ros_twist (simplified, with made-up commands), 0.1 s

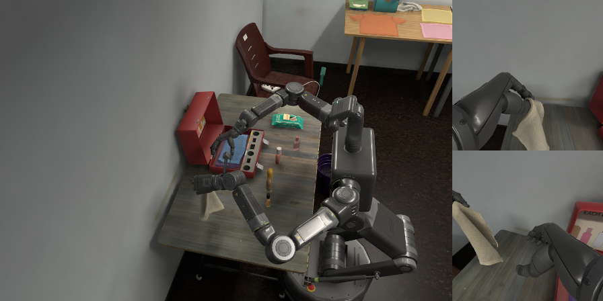R 603 -17 987, -2 67 -74, 99 9 5, 63, tips 15 8 125, 20 86 126, 4 86 126, -13 86 121, -27 88 109. L 641 217 1058, 36 -49 -80, -91 -38 -18, 0, tips 15 -40 125, 22 -51 126, 8 -51 126, -13 -47 122, -28 -49 109. Base. Camera 248 1167 2257, 19 -68 -71, -97 -23 -4

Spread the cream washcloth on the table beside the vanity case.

right_twist: {linear: {x: 0.000, y: -0.008, z: -0.091}, angular: {x: 0.19, y: 0.14, z: 0.07}}
right_gripper: {position: 0.063}
right_thumb: {thumb_x: 0.000, thumb_y: 0.000, thumb_z: 0.000}
right_index: {index_x: 0.000, index_y: 0.000, index_z: 0.000}
right_middle: {middle_x: 0.000, middle_y: 0.000, middle_z: 0.000}
right_ring: {ring_x: 0.000, ring_y: 0.000, ring_z: 0.000}
right_little: {little_x: 0.000, little_y: 0.000, little_z: 0.000}
left_twist: {linear: {x: -0.006, y: -0.008, z: 0.060}, angular: {x: 0.22, y: -0.06, z: -0.22}}
left_gripper: {position: 0.000}
left_thumb: {thumb_x: 0.000, thumb_y: 0.000, thumb_z: 0.000}
left_index: {index_x: 0.000, index_y: 0.000, index_z: 0.000}
left_middle: {middle_x: 0.000, middle_y: 0.000, middle_z: 0.000}
left_ring: {ring_x: 0.000, ring_y: 0.000, ring_z: 0.000}
left_little: {little_x: 0.000, little_y: 0.000, little_z: 0.000}
cmd_vel: {linear: {x: 0.000, y: 0.000}, angular: {z: 0.00}}
